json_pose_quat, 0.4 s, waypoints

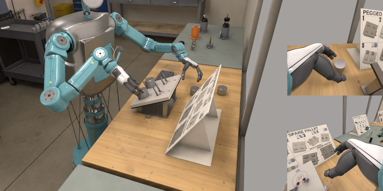R 493 -205 1077, 54 46 -70, 65 -76 1, 72, tips 15 3 124, 21 91 125, 4 91 125. L 612 211 950, 19 -68 -71, -96 -27 0, 72, tips 15 -3 124, 21 -90 126, 4 -91 125. Base. Camera 975 -1003 1620, -42 73 -53, 88 48 -3
{"right": {"position": [0.493, -0.205, 1.077], "rotation": [0.132, -0.864, -0.323, -0.364], "gripper": 0.072, "thumb": [0.015, 0.003, 0.124], "index": [0.021, 0.091, 0.125], "middle": [0.004, 0.091, 0.125]}, "left": {"position": [0.612, 0.211, 0.950], "rotation": [0.232, 0.735, -0.560, 0.303], "gripper": 0.072, "thumb": [0.015, -0.003, 0.124], "index": [0.021, -0.090, 0.126], "middle": [0.004, -0.091, 0.125]}, "base": [0.000, 0.000, 0.000]}

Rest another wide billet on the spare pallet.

{"right": {"position": [0.494, -0.205, 1.076], "rotation": [0.132, -0.864, -0.322, -0.363], "middle": [0.004, 0.090, 0.125]}, "left": {"position": [0.612, 0.210, 0.950], "gripper": 0.073, "index": [0.021, -0.091, 0.126]}, "base": [0.013, 0.073, -0.126]}
